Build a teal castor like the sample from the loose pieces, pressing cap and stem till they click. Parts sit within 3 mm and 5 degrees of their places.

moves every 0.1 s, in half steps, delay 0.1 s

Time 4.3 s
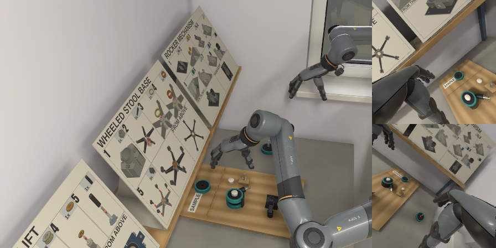C536 R594719577500600500407500536096t517487622i529606624m506607625r482607621e700685600 L518734506501600500594499465096t517513622i529394623m506393625r482393621e561729419

hold
B498500505
B494500518
B488500536
R501498496 L503498494 B482499552
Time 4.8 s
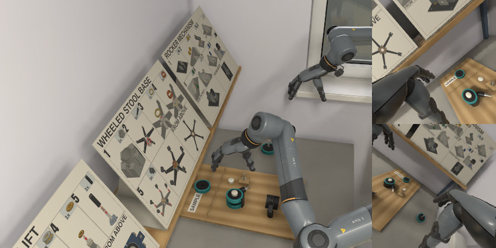C536 R592719573501600500405500531096t517487622i529606624m506607625r482607621e697685600 L520735498501600499595499469096t517513622i529394623m506393625r482393621e567729413

L502498491 B479499562
R501498496 B478499566
B478499564
B479499558
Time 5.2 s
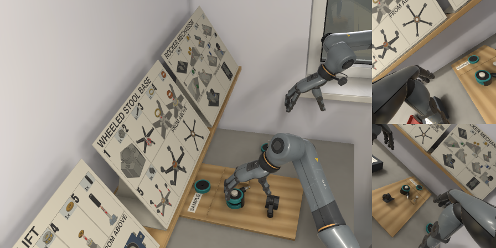C536 R587719555500600501401500514096t517487622i529606624m506607625r482607621e686685601 L529734469501600500599499486096t517513622i529394623m506393625r482393621e586729397

R501500501 B483499547
B489499532
L497500503 B495500514
R496502504 L495502506
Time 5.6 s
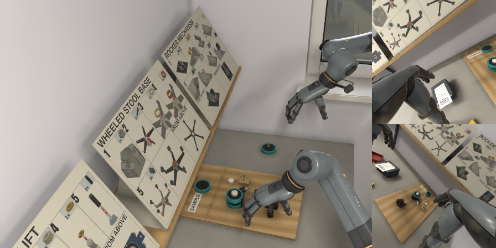C536 R585719542500600501400500501096t517487622i529606624m506607625r482607621e676685600 L539734449501600500600499499096t517513622i529394623m506393625r482393621e607729383

R497502506
hold
hold
hold
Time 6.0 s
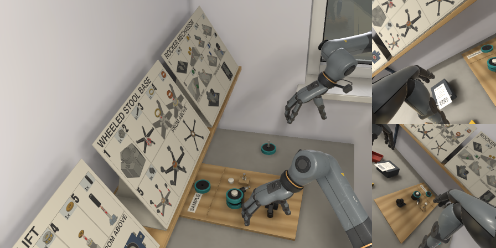C536 R585719543500600501400500502096t517487622i529606624m506607625r482607621e677685600 L538734450501600500600499499096t517513622i529394623m506393625r482393621e607729383

L500500500
hold
hold
hold
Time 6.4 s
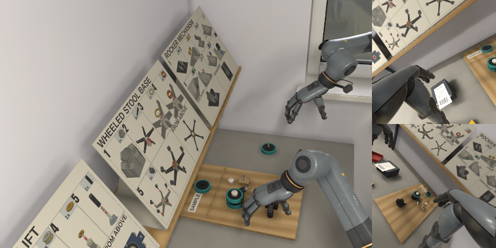C536 R585719543500600501400500502096t517487622i529606624m506607625r482607621e677685600 L538734450501600500600499499096t517513622i529394623m506393625r482393621e607729383

hold
R500496500 L500496500
R500486500e500486500 L500486500e500486500
R500476500e500472500 L500476500e500474500
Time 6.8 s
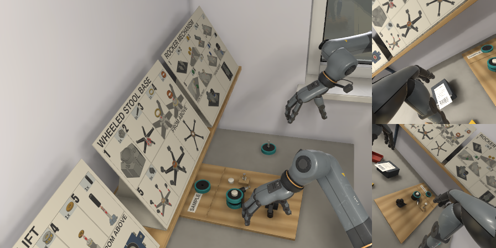C536 R585718543500600501400500502096t517487622i529606624m506607625r482607621e677684600 L538733450501600500600499499096t517513622i529394623m506393625r482393621e607728383

R500466500e500464500 L501466499e501464499
R501458499e500462500 L501458499e500460500
R501448499e496462502 L500448500e497456503
R500454500e497462500 L500454503e497458503
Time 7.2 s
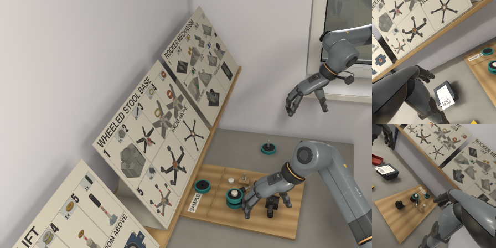C536 R585710543500600501400500502096t517487622i529606624m506607625r482607621e676678600 L538725450501600500600499499096t517513622i529394623m506393625r482393621e607721383

R499460501e500462500 L501460501e499462501
R500462500e500462500 L500462500e500462500
R500462500e500462500 L500462500e500462500
R500466500e500462500 L501464499e501464499
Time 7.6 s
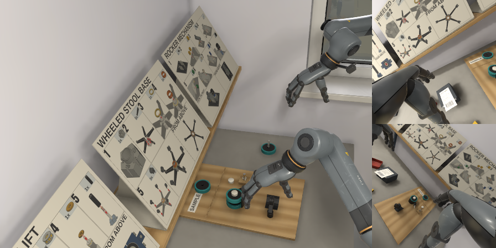C536 R585699543500600501400500502096t517487622i529606623m506607625r482607621e676667600 L538715450501600500600499499096t517513622i529394623m506393625r482393621e607710384

R500462500e500462500 L500462500e501462499
R500462500e500462500 L500462500e500462500
R500460500e500462500 L500462500e500462500
R501462499e500462500 L500462500e500462500
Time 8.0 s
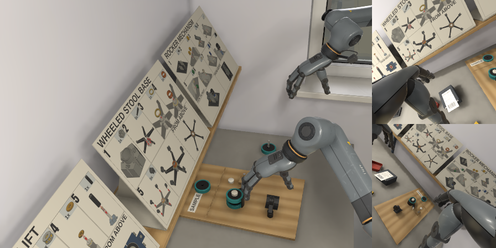C536 R585691543500600501400500502096t517487622i529606623m506607625r482607621e676659600 L538706450501600500600499499096t517513622i529394623m506393625r482393621e607702383

R501464499e500462500 L500464500e501462499
R500464500e500462500 L500464500e500464500
R500462500e500462500 L500462500e500462500
R500462500e500462500 L500462500e500462500
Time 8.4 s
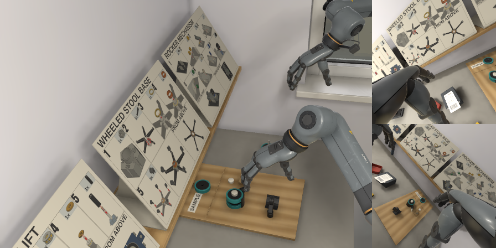C536 R585684543500600501400500502096t517487622i529606623m506607625r482607621e676652600 L538699450501600500600499499096t517513622i529394623m506393625r482393621e607695383

R500462500e500462500 L501462499e500462500
R500462500e500462500 L501462499e500464500
R500462500e500462500 L500462500e500462500
R500462500e500462500 L500462500e500462500
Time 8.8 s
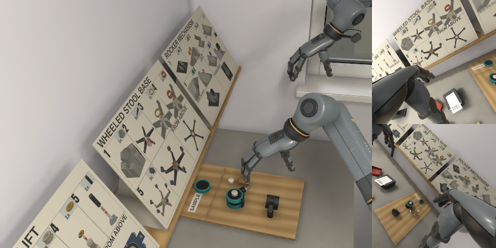C536 R585674543500600501400500502096t517487622i529606623m506607625r482607621e676642600 L538689450501600500600499499096t517513622i529394623m506393625r482393621e607685383

R500468500e503462500 L500468500e501464499
R500478500e503466500 L500478500e503472497
R500490500e503480500 L500490500e501484499
hold
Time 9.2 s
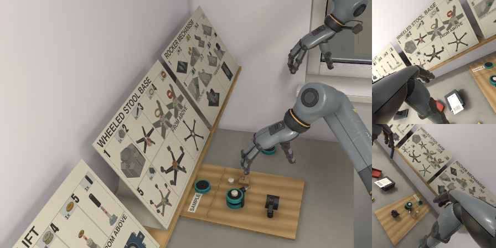C536 R585669543500600501400500502096t517487622i529606623m506607625r482607621e676635600 L538684450501600500600499499096t517513622i529394623m506393625r482393621e607679383

hold
hold
hold
hold
R499500501
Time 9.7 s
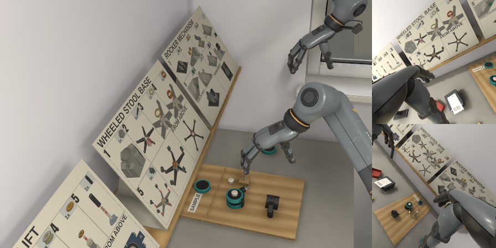C536 R585669543500600501400500502096t517487622i529606623m506607625r482607621e677635600 L538684450501600500600499499096t517513622i529394623m506393625r482393621e607679383

R489504509497504500500e492508506
R471512520493510502500e481518515
R453524531489514501500e469530523
R438542541486518501500e457540526
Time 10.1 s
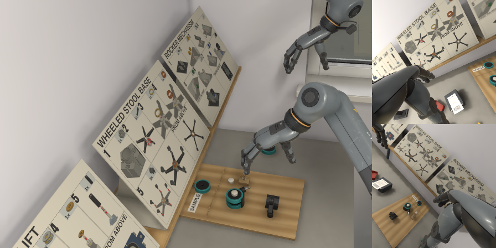C536 R581671546499600497400500507096t517487622i529606623m506607625r482607621e674637602 L538684450501600500600499499096t517513622i529394623m506393625r482393621e607679383

R427562545486524501500e446548527
R417582541487526499500e435556524
R413606537489528498500e426566519
R412628528493528496500e421568512
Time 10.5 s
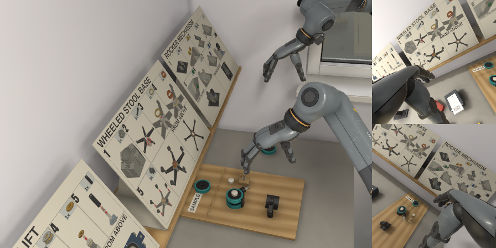C536 R562690556500599485404504527096t517487622i529606623m506607625r482607621e658652608 L538684450501600500600499499096t517513622i529394623m506393625r482393621e607679383

R417644514497524494500e417568503
R428654499501520496500e413572492
R440660486507518495500e416568483
R454654477510512498500e421560474
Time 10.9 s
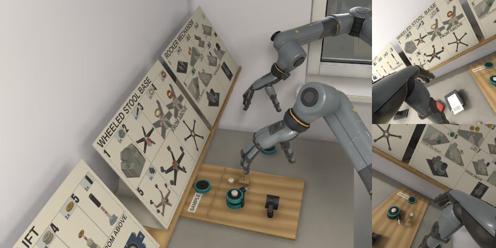C536 R546724556503599486410508542096t517487622i529606623m506607625r482607621e639667607 L538684450501600500600499499096t517513622i529394623m506393625r482393621e607679383

R466642469513508501500e429554468
R477624466514504502500e436552464
R484602467514500505500e449540467
R490580472512498505500e462526474
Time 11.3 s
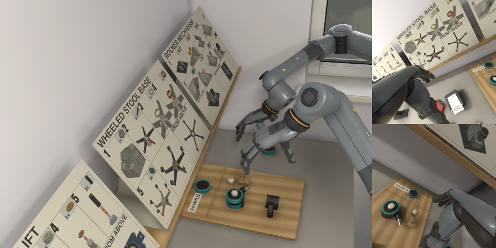C536 R540752549502600496411504545096t517487622i529606623m506607625r482607621e625678599 L538684450501600500600499499096t517513622i529394623m506393625r482393621e607679383

R495554479507498504500
R498530487506498503500 L501498501
hold
hold
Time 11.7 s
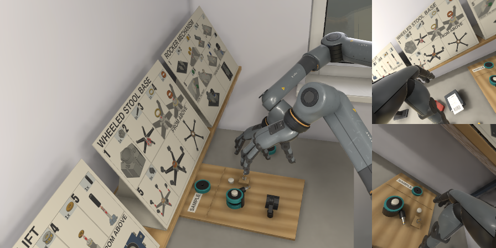C536 R539760546500600500410500544096t517487622i529606623m506607625r482607621e621681596 L538684450501600500600499499096t517513622i529394623m506393625r482393621e607679383

R500498500 L501500499
hold
hold
Lr500501500
Lr502518501
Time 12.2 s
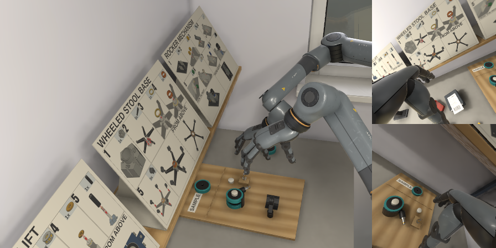C536 R539760546500600500410500544096t517487622i529606623m506607625r482607621e621681596 L538684450501600500600499499096t517513622i529394623m506393625r482393621e607679383

Lr504547491
Lr505561462
Lr503543447
hold
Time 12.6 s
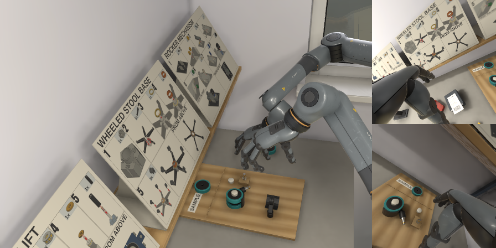C536 R539760546500600500410500544096t517487622i529606623m506607625r482607621e621681596 L538684450501600500600499499096t517513622i529394623m506393625r487453596e607679383

hold
Lr500500495
hold
Rr500499500
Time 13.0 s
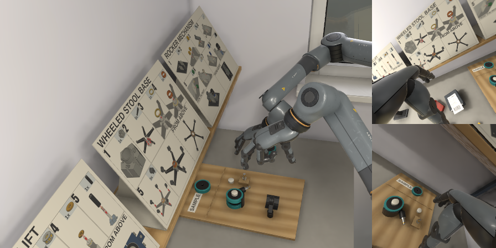C536 R539760546500600500410500544096t517487622i529606623m506607625r482607621e621681596 L538684450501600500600499499096t517513622i529394623m506393625r487460567e607679383

Rr502482501
Rr504452490
Rr505439462
Rr503458451
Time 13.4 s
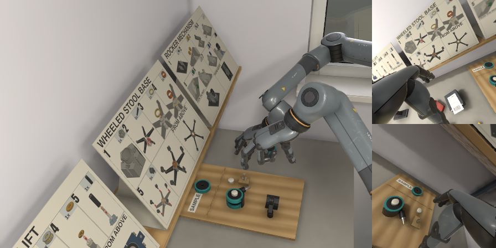C536 R539760546500600500410500544096t517487622i529606623m506607625r486556608e621681596 L538684450501600500600499499096t517513622i529394623m506393625r487460567e607679383

hold
Rr500498482
Rr500500492
R500502500t500502501i500498501m500498500r500500495 L500502503t500498501i500502501m500502500
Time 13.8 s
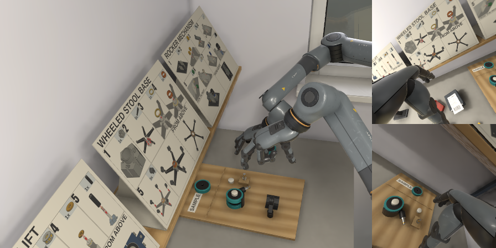C536 R539760546500600500410500544096t517487622i529606623m506607625r487541569e621681596 L538684450501600500600499499096t517513622i529394623m506393625r487460567e607679383

R490520505500496500500t500507502i499493501m500492500 L504528520500502500500t500493502i499507501m500508500
R476544511500490500500t500511502i499489501m500488500 L509558541500506500500t500489502i499511501m500512500
R468558514500488500500t500510501i499488500m500488500 L511576553500508500500t500490501i499512500m500512500
R468562514499488501500t500512500i499489500m500488500 L511582559500508500500t500488500i499511500m500512500
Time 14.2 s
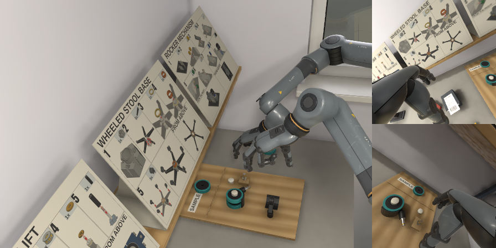C536 R535768548501600500408500538080t517498624i528594625m506595625r487541567e619685594 L540695458501600500600499495080t517502624i528406625m506405625r487460567e607684385

R476554511499490501500t500510500i499488500m500488500 L513584557500510500500t500490500i499512500m500512500
R486540506500492503500t500510500i499488500m500488500 L516584557501510501500t500490500i500505500m500510500
R496522502t500511500i500495500m500495500 L516584557501508501500t500496500i500504500m500505500
R500508500500498500500i500496500m500495500 L516582557500508500500t500497500i500503500m500503500
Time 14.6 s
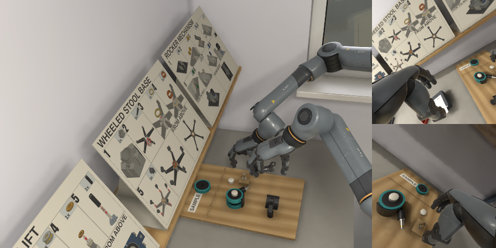C536 R531777550500600500405500533054t517511624i527581625m506582625r487541567e618689592 L543714471501600500599499488058t517491624i527416625m506417625r487460567e606693390

Rt500504500i500496500m500496500 L513582557500510500500t500498500e496532526
Rt500499500i500498500m500499500 L513584557501508501500t500497500e497532527
Rt500503500i500498500m500498500 L514586556501508501500t500499500i500501500m500502500
Rt500501500i500501500m500499500 L514584556500510500500t500493499i500505499m500505499r500500498
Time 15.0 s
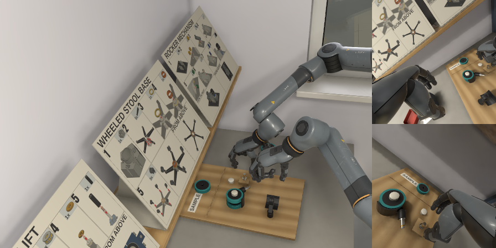C536 R531778550500600500405500532048t517514624i526578625m506579625r487541567e618689592 L545730482501600500598499483054t517489624i527418625m506419625r487460567e605699394

Rm500499500 L514582556500508500500t499500500i500501500m500501500r500500499
Ri500501500 L514584556501508501500t499500500i500499500m500498500r500500501
L513586555501510501500t500502500r500500501
L513586555501508501500e502530540
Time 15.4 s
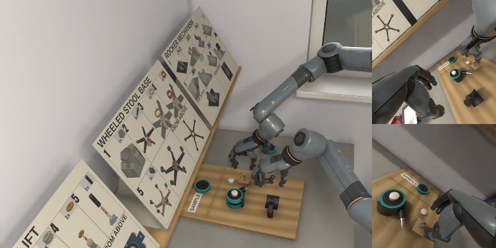C536 R531778550500600500405500532046t517515624i526578625m506578625r487541567e618689592 L548749495501600500597499476051t517487624i527420625m506420624r487460567e605707403

L511586553501508501500
L510584549501508501500
L509574538500508500500
L507558525500506500500
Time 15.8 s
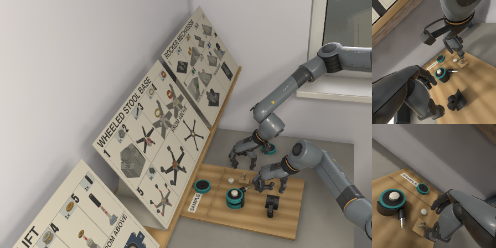C536 R531778550500600500405500532046t517515624i526578625m506578625r487541567e618689592 L551770507501600499595499469052t517488624i527419625m506419624r487460567e606716414

L503534511
hold
L500500500501500501500
hold
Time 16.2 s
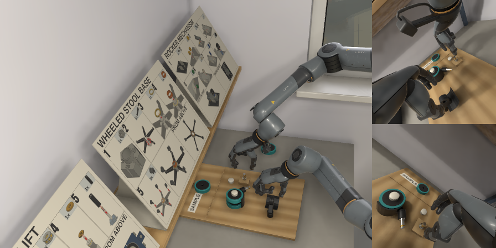C536 R531778550500600500405500532046t517515624i526578625m506578625r487541567e618689592 L551774508500600500595500468052t517488624i527419625m506419624r487460567e607717416

R501502501t500503500i500498500m500498500 L499500499t500497500i500502500m500502500
R503514503t500508500i499492500m500492500 L498514496499500501500t500494500i500505500m500505500
R507528504t500512500i499488500m500488500 L500532492e503504500
R506538503t500512500i499488500m500488500 L501540493499500501500t500496500i500505500m500505500
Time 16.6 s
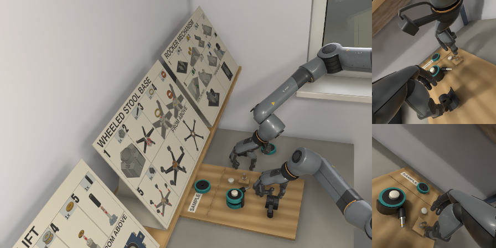C536 R532781551500600500405500532032t517522624i526571625m506571625r487541567e618691592 L551778507499600499595500468044t517483624i526423625m506423624r487460567e608718416

R503542503t500512500i499488500m500489500 L500540497t500496500i500505500m500505500
R501538501t500507498i500496499m500497499 L500538500i500505500m500505500
R500528500t500501500i500498500m500498500 L500534500t500496500i500505500m500505500
R500516500t500502499i500498499m500498499 L500528500t500496500i500505500m500505500
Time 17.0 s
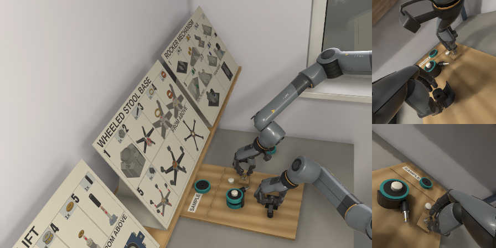C536 R532789551500600500405500532013t517533623i525562624m506562624r487541567e618695590 L551786507499600499595501468034t517479624i526429625m506429624r487460567e610721417

Rt501513496i499492498m500492497r500500498 L501524499t500496500i500505500m500505500
R501500501t500502500i500498500m500498500r500499500 L501514499t500496500i500505500m500505500
Rt500505498i500498499m500498499r500500499 L500504500t500495500i500505500m500505500
Rt502511497i499493498m500497499r500500497 Lt500495500i500505500m500505500
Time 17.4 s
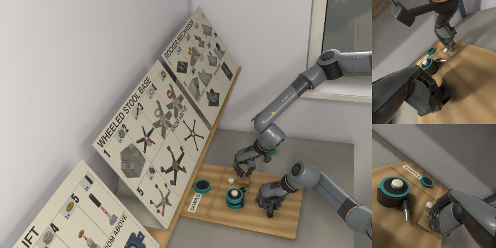C536 R532789551500600500405500532006t517536623i525560624m506558623r487540566e618695589 L551790507499600499595501468022t517474624i525435625m506435624r487460567e611722418

Rt502512496m500496498 Lt500495500i500505500m500505500
Rt502510497i499492498m500497499r500500497 Lt500495500i500505500m500505500
Rt501507498i499492498r500500497 Lt500495500i500505500m500505500
Rt501504499i499493498m500500501 Lt500497500i500505500m500505500
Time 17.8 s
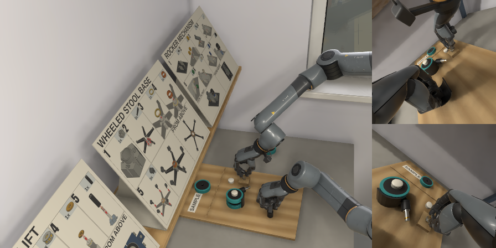C536 R532790551500600500405500532001t517539622i525560625m506554622r487540562e618695589 L551790507499600499595501468012t517469624i525441625m506441625r487460567e611722418

Rt501502499i500495498m500502501r500500497 Lt500494498i500503499m500502499
Rt502500500i500496499m500503502 Lt502481494i499508497m500507496r500500498
Rt502500500i500497499r500501498 Lt503470487i499513494m500512493r500500497
Rt502503501i499493499m500495498 Lt504467485i499516493m500515492r500500497
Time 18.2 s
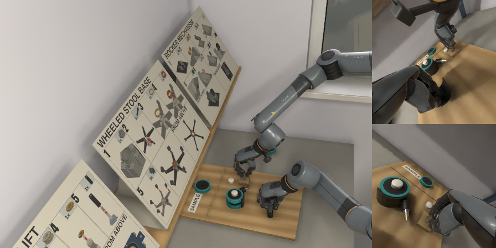C536 R532789551500600500405500532005t517536623i525559624m506556624r487541559e618695589 L551790507499600499595501468008t517467623i524442625m506442624r487460565e611722418

Rt503515497i499487495r500501500 Li499517493m500516492r500500497
Lr500500497
Lr500500497
Lr500500497
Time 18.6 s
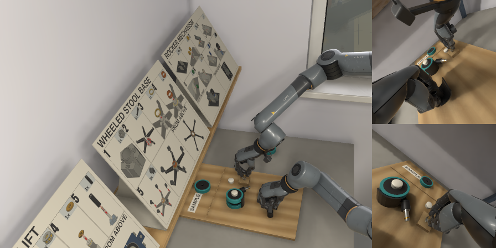C536 R532789551500600500405500532000t517538624i525559624m506551621r487542558e618695590 L551790507499600499595501468008t517466623i525442625m506442625r487460561e611722418

Rt504513496
Li499518492r500499497
hold
hold
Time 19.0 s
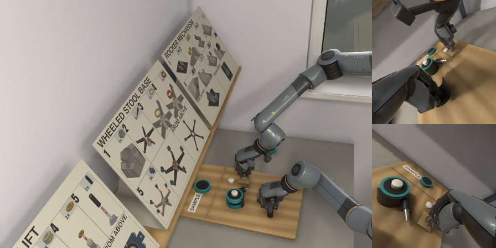C536 R532789551500600500405500532000t517538624i525559624m506551621r487542559e618695590 L551790507499600499595501468008t517466623i524442625m506442625r487459557e611722418

Lr500499499
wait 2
R500478500 L500476500
R499454499496502499500 L501452499506500500500
R497438492485506492500 L500438494518498500500e498486460
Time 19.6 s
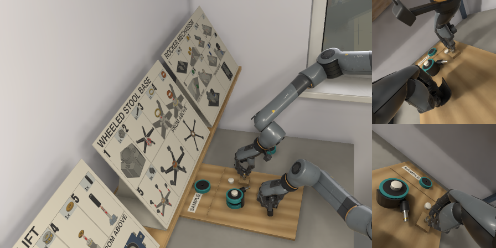C536 R532786551500600499405500532000t517538624i525559625m506551621r487542559e618694590 L551786507499600500595501468008t517466623i524442625m506442625r487458557e610721418

R499434486477510487500 L501434490530496500500e507490447
R499436477472512483500 L499432486534496501500e517496443
R500440473469512483500 L499434486535496500500
R500440473469512483500 L499434486535496500500
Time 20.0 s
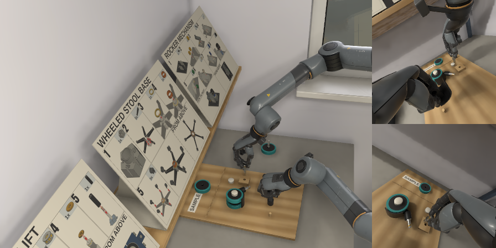C536 R533771546511597479410519539000t517538624i525559625m506551621r487542559e619688594 L551770505498597525596509472008t517466623i524442625m506442625r487458557e613720404

R501440472469512483500 L498434485535496500500
R504440469469510483500 L499434483535494500500
R506442470471510484500 L499434483535494500500e529502462
R506444470469512483500 L498434485535494500500e529502465
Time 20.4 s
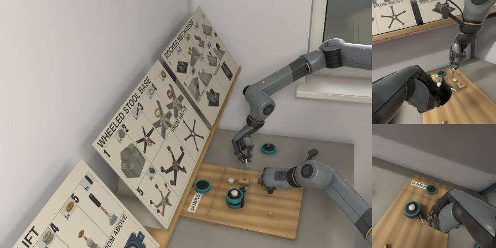C536 R534758538519588456417539540000t517538624i525559625m506551621r487542559e620686595 L550754503496587550597516480008t517466623i524442625m506442625r487458557e620720394

R507444471469512483500 L498436485537494501500e532506470
R509442473469510483500 L499436486537494501500e536512476
R510442474469510483500 L501436484534494501500
R510442474469510483500 L501436484534494501500
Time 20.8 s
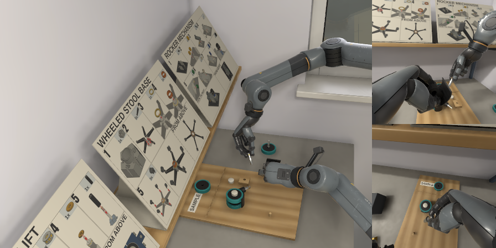C536 R536744531525572435427558536000t517538624i525559625m506551621r487542559e621686595 L550739500493570571597521489008t517466623i524442625m506442625r487458557e627722389

R510440477469510483500 L498436485535494500500
R510440480469510483500 L496438486535494500500
R510440482469510483500 L498438487535494500500
R511438485469510483500 L498438487537492501500
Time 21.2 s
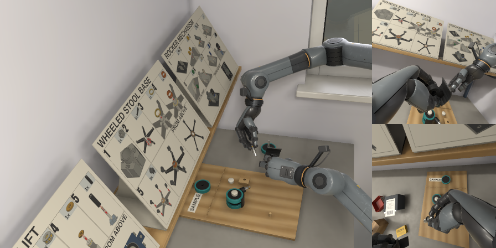C536 R538730526527552419438574526000t517538624i525559625m506551621r487542559e622686596 L549724497489549587598522500008t517466623i524442625m506442625r487458557e634727388

R511436488469508483500 L498436487537492501500
R508436494469508483500 L499438489534492501500
R507436498469508483500 L497438492534492501500
R506436503471508482500 L494438495535492500500t505469486m500517491r500499500
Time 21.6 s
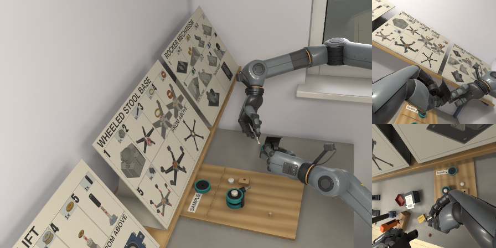C536 R540715524526528407450586512000t517538624i525559625m506551621r487542559e624686597 L548710495483524596597521512008t517466623i524442625m506442625r487458557e641735395

R505438507471508482500 L496440499534492501500e520534553
R503450503475506486500 L496454507528492501500
R503464497480504490500 L495472514521494500500
R500480497488504495500 L496486510
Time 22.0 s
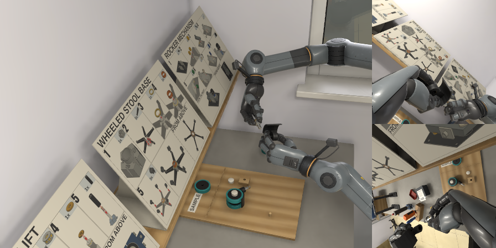C536 R540703524523507403460592497000t517538624i525559625m506551621r487542559e625688598 L547699496478503597596518521008t517466623i524442625m506442624r486457557e645741407

R499496499 L497496503504500501500
hold
R500500497500498500500
hold
